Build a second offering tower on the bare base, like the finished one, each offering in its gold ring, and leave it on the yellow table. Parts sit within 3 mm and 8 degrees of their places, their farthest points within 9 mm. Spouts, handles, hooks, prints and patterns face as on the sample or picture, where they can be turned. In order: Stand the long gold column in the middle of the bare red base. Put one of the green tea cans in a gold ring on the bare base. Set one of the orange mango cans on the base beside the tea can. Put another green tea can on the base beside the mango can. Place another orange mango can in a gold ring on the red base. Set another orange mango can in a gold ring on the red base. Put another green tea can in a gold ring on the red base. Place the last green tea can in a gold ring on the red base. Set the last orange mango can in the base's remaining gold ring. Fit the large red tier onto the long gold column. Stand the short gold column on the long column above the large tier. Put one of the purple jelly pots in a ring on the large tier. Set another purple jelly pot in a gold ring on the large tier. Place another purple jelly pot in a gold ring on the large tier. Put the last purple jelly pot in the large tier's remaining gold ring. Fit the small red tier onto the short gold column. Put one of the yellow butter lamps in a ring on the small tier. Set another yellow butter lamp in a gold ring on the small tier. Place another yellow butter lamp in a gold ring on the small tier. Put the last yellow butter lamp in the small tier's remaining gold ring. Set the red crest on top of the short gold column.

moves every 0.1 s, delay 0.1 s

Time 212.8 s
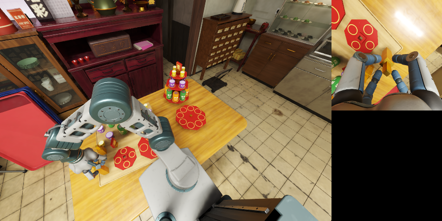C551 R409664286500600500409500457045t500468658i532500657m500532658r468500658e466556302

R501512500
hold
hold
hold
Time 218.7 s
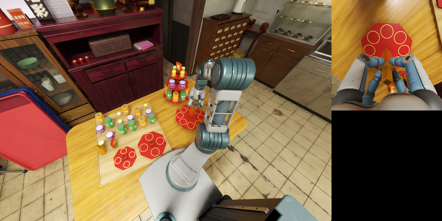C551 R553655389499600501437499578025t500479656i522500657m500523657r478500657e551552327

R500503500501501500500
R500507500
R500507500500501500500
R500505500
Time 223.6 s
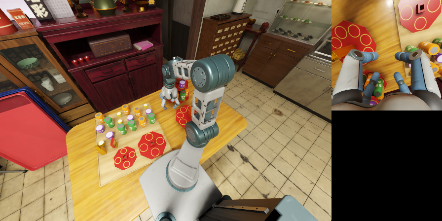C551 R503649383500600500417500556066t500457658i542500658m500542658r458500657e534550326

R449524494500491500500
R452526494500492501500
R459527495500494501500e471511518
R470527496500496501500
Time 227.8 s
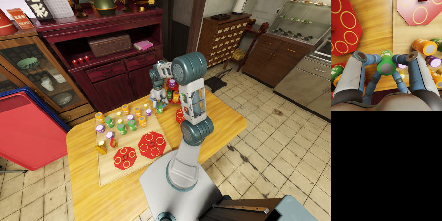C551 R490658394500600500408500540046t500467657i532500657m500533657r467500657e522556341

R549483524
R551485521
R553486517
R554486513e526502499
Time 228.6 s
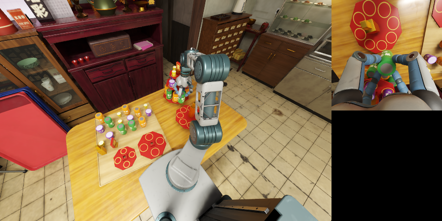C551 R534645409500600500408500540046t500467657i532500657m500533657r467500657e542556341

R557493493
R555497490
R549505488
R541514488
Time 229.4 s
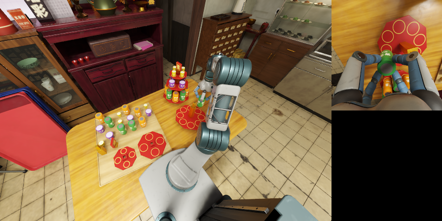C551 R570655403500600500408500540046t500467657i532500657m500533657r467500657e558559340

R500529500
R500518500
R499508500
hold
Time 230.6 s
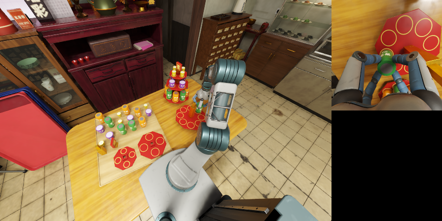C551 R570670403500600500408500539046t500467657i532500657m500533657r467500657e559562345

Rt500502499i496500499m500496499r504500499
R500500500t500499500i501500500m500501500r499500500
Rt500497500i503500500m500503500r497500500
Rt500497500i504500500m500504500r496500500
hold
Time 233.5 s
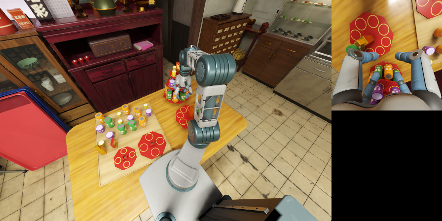C551 R523640400500600500425500566066t500458657i543500658m500542658r458500657e537552333

R443513497500509500500
R445513497500509500500
R444513497500508500500
R444513497500509501500
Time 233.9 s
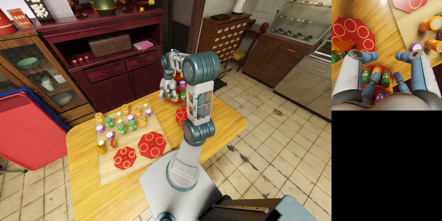C551 R499646399501600500434501575066t500458657i543500658m500542658r458500657e526553338

R445513497500509501500
R445514497500509501500
R444516497500509500500
R445517497500508500500
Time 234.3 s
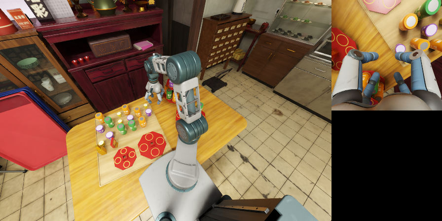C551 R479651397500600499443501582066t500458657i543500658m500542658r458500657e516555342

R445517497501508501500
R446519497501507501500
R449521497500505501500
R455524498500503500500
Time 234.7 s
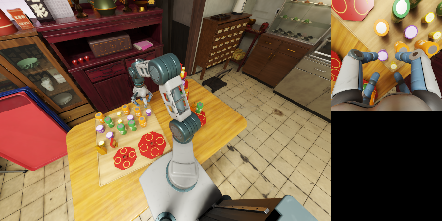C551 R455659396500600500453500588066t500458657i543500658m500542658r458500657e500560347

R465524498501502500500
R478519498e484513505
R490514499
R498507500500500501500
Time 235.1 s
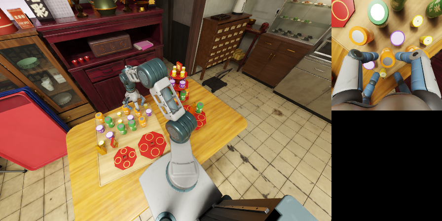C551 R443668395501600500455500589066t500458657i543500658m500542658r458500657e487566351

hold
R500500500
hold
hold
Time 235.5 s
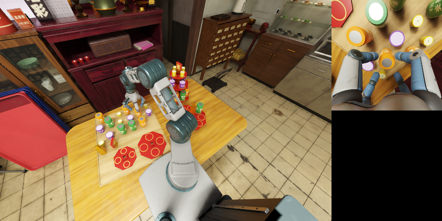C551 R442669395500600500455500589066t500458657i543500658m500542658r458500657e487568351

R500505500
R500511500
R500514500
R500514500i498500500m500499500r501500500
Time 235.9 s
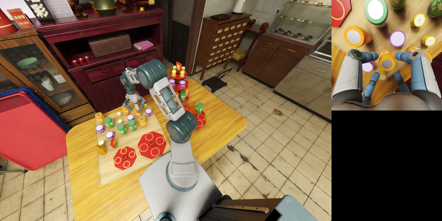C551 R442673395500600500455500589066t500458657i543500658m500542658r458500657e486569352

R500511500t500503500i493500499m500494499r506500499
R500509500t500499500i499500500m500499500r501500500
Rt500504499i494500498m500494498r506500498
Rt500501500i502500500m500501500r499500500
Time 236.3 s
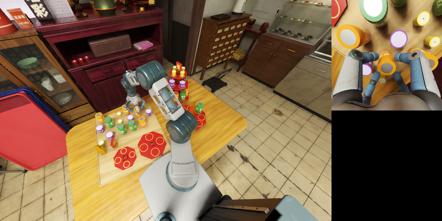C551 R442677395500600500455500589062t500458657i539500657m500540657r460500657e485570353

hold
Rt500503501i497500501m500497501r503500501
Rm500497501r503500501
Rt500504500m500496500r504500500
Rt500505500i495500500m500495500r505500500
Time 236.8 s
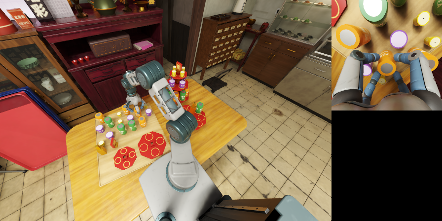C551 R442677395500600500455500589056t500462658i537500658m500537657r463500657e485570353

Rt500505500i495500500m500495500r505500500
Rt500505500i495500500m500495500r505500500
Rt500502499i497500499m500497499r503500499
Rt500505498i491500497m500491497r509500497
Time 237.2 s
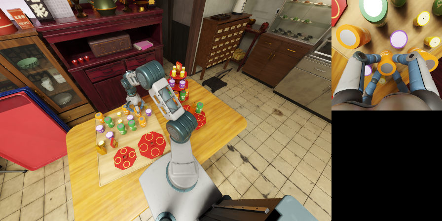C551 R442676395500600500455500589048t500467657i533500658m500534658r466500658e485570353

Rt500509496i485500494m500485494r514500494
Rt500510496i484500493m500484494r516500494
hold
R500500500
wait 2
R501496500
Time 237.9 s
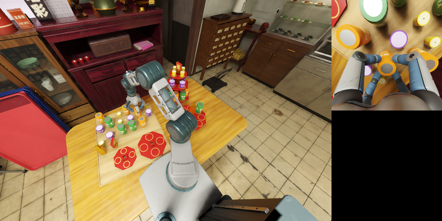C551 R442677395500600500455500589046t500468657i532500657m500533657r467500657e485570353

R501490500
R504479500
R507469500
R517459499500499500500
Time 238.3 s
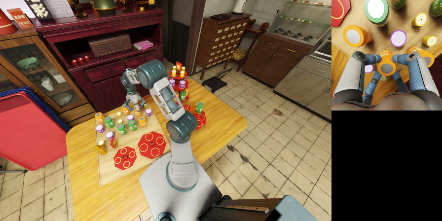C551 R443671395500600500455500589046t500468657i532500657m500533657r467500657e486568352

R526454498
R535455497500498500500
R541460497499497500500
R546464497499496499500
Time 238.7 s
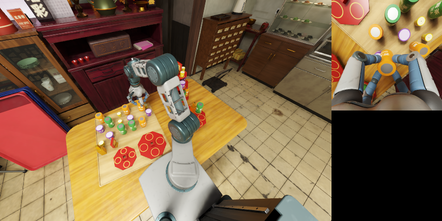C551 R455653394500600501453499588046t500468657i532500657m500533657r467500657e498560346

R549468497499496499500
R550471496500495500500
R552474496500494500500
R553476497500494499500
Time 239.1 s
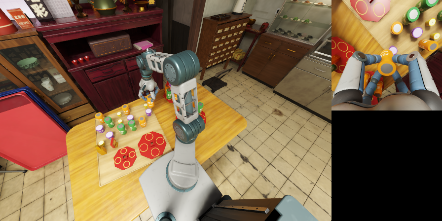C551 R475640393499600501447499585046t500468657i532500657m500533657r467500657e514553338

R553479497499495499500
R554481496499495499500e533496483
R555481496500495500500
R556482496500494500500
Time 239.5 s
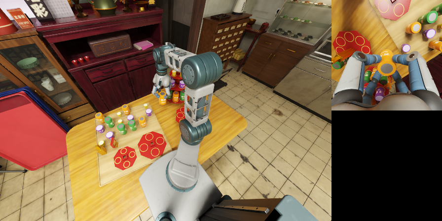C551 R498631391500600500440500580046t500468657i532500657m500533657r467500657e528550329

R555483496500494499500
R554484497499495499500
R555484496499495500500
R556486496500495500500
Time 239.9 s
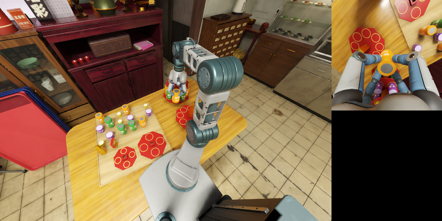C551 R521624390500600500434500575046t500468657i532500657m500533657r467500657e539549322

R556488496500495499500
R556491497500495499500
R556496497500494499500
R556504496500494500500
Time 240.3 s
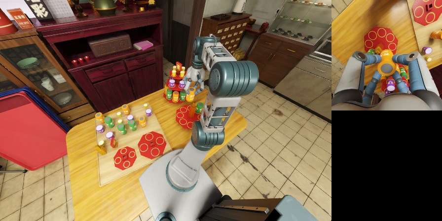C551 R545620389500600500428500570046t500468657i532500657m500533657r467500657e547549317

R555512495500495500500
R549524497500495499500
R542535497500495499500
R530545498500495499500
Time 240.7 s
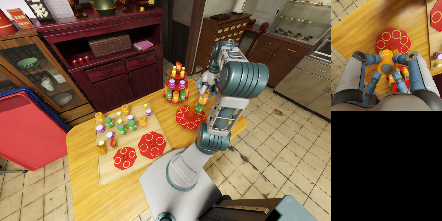C551 R567627387499600500423500563046t500468657i532500657m500533657r467500657e553550317

R520551499500496499500
R510555499501497499500e512507515
R503555500501497499500
R500550499
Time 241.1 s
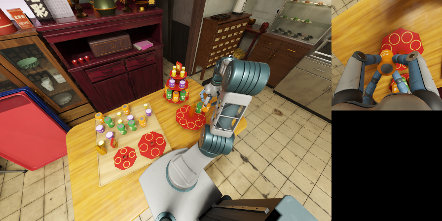C551 R575649387500600500419500559046t500468657i532500657m500533657r467500657e559552323

R498543500500499500500
R498531500
R499518500
R499508500
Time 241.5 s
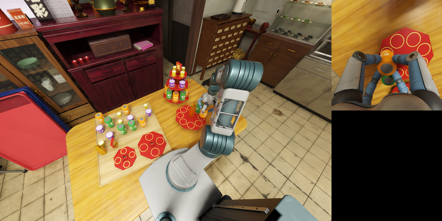C551 R575665387500600499418500558046t500468657i532500657m500533657r467500657e561556331

Rt500508498i485501495m500484494r515501494
hold
hold
R500502499
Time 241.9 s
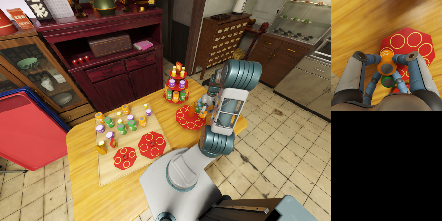C551 R575667387500600500418500558046t500468657i532500657m500533657r467500657e562557332

R500506499
R500508500
R499507500
R499504500
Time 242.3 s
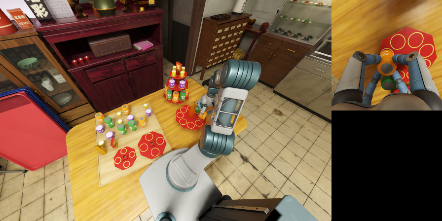C551 R575670387500600500418500558046t500468657i532500657m500533657r467500657e562557333

R500503500t500506498i489501496m500488496r512501496
Rt500502500i496500499m500496499r504500499
Rt500499500i501500500m500501500r499500500
Rt500497500i503500500m500503500r497500500
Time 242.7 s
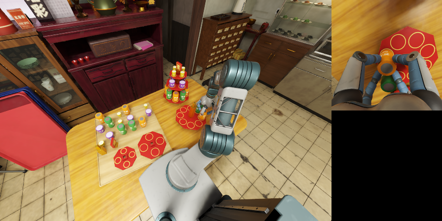C551 R575671387500600500418500558048t500467658i533500658m500533657r467500657e562558334

Rt500496500i504500500m500504500r496500500
hold
Rt500498500i503500500
Rt500499500
Rt500499500m500501500r499500500
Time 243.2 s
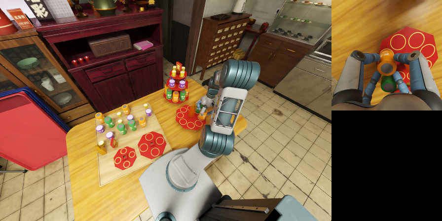C551 R575671387500600500418500558056t500463658i538500658m500538658r463500657e562558334

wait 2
R500495500
R500490500
R500480500
R500469500t500496500i504500500m500504500r496500500
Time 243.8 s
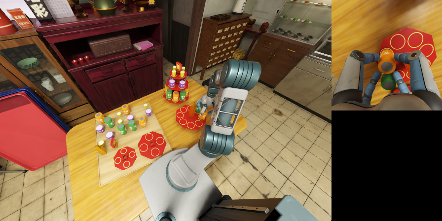C551 R575668387500600500418500558057t500462658i538500658m500538658r462500658e562557333

R500457500
R498450500500499500500
R494451499
R487457497t500499500r499500500
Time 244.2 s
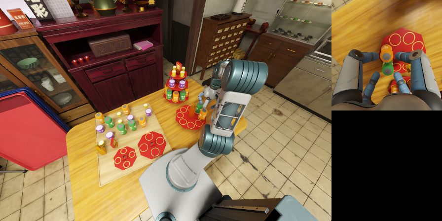C551 R574649387500600500418500557065t500458658i542500658m500542658r458500658e559553325

R472467495
R457478493
R447488492e487497485
R445496491
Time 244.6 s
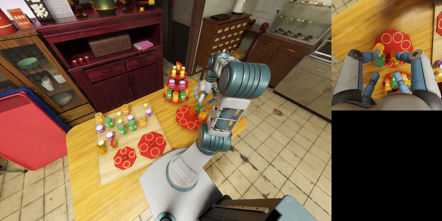C551 R561637384500600501418500557066t500457658i542500658m500542658r458500658e554550316

R444502490
R443505491
R443507491
R445509490
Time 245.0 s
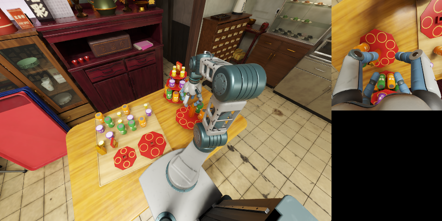C551 R537638380501600500418500557066t500457658i542500658m500542658r458500658e549549312

R445511490
R444511491
R445512491
R445512491
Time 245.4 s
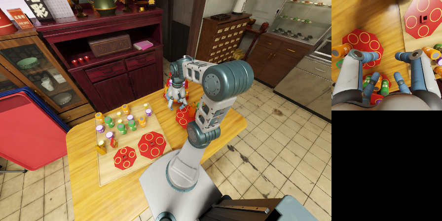C551 R514642376501600500418500557066t500457658i542500658m500542658r458500658e542549315

R445512490
R445512491
R445512491
R445513491
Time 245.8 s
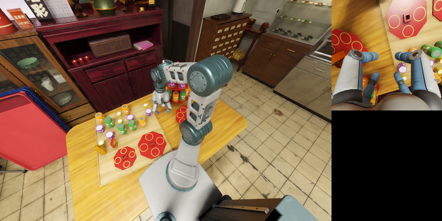C551 R491647372501600500418501557066t500457658i542500658m500542658r458500658e532549321

R445514490
R446514491
R446515491
R446517491
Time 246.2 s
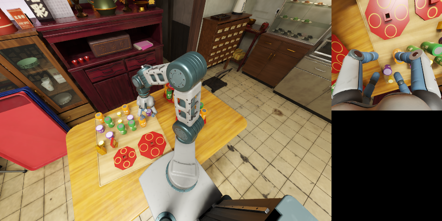C551 R468653368501600500418501557066t500457658i542500658m500542658r458500658e517550328

R447519491e459511514
R449520492
R457522493
R465522494
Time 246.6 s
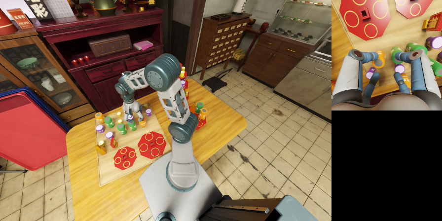C551 R446662364501600500418501557066t500457658i542500658m500542658r458500658e498555333

R479519496
R490514498
hold
R499502500
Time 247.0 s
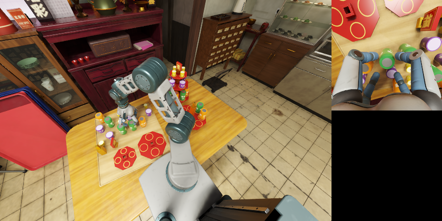C551 R438669362500600500418500557066t500457658i542500658m500542658r458500658e487559336

hold
hold
R501505500
R501511500
R501514500
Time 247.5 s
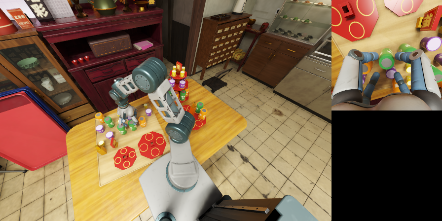C551 R438670362500600500418500557066t500457658i542500658m500542658r458500658e487559336

R500514500t500501500i498500500m500498500r501500500
R500512500t500504499i493500499m500493499r506500499
R500508500t500501500i499500500m500499500r501500500
R500504500t500501500r501500500
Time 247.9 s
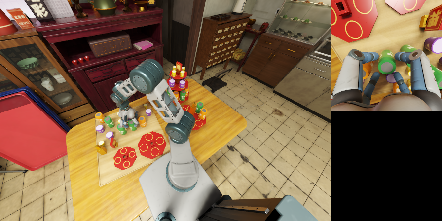C551 R438675362500600500418500557063t500459657i540500658m500540658r459500657e484561337

Ri502500500m500502500
R500500500
Rt500505500i495500500m500495500r505500500
hold
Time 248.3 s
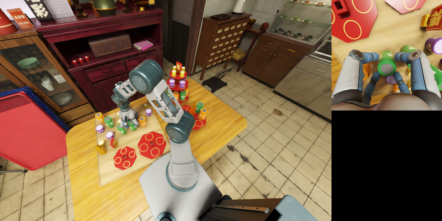C551 R438677362500600500418500557062t500460657i540500658m500540657r460500657e484562338

Rt500505500i495500500m500495500r505500500
Rt500505500i495500500m500495500r505500500
Rt500505500i495500500m500495500r505500500
Rt500505500i495500500m500500499r501500500
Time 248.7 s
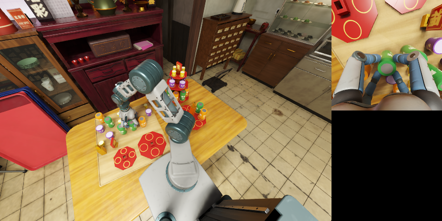C551 R438677362500600500418500557050t500466658i534500658m500535658r466500658e484562338

Rt500502499i496500499m500496499r504500499
Rt500505497i491500496m500489496r510500496
Rt500509496i485500494m500483494r516500494
Ri484500494m500483494r517500494
Rt500509497i485500494r516500494
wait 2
R500496500
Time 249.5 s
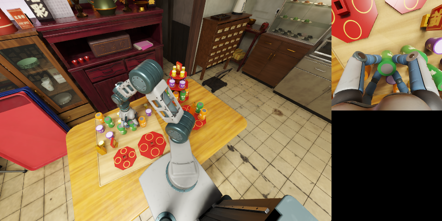C551 R438677362500600500418500557046t500468657i532500657m500533657r467500657e484562338

R500490500
R500480500
R500471500500501500500
R500459500
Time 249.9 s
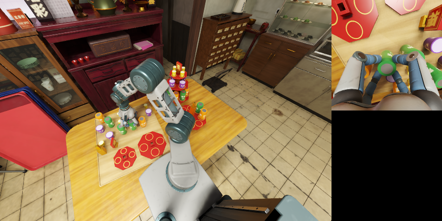C551 R438673362500600500418500557046t500468657i532500657m500533657r467500657e486560336

R502451500500502500500
R509451501500504500500
R519456502500505500500
R533465503500506500500
